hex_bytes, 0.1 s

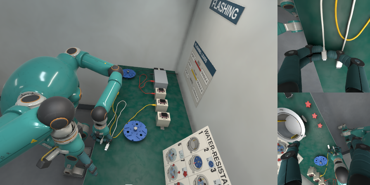R -155 491 207, -1 100 0, -89 0 46, 126, tips 0 -75 146, 12 74 147, -12 74 147. L -134 770 441, -1 100 1, 97 1 -25, 10, tips 0 16 129, 12 -10 130, -12 -12 131. Base. Camera 769, 7 65 75, 99 -10 0

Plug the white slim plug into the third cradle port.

800800800800800800000800800800800800800800800800800800800800800800EE080080080080081A801800800800800800800
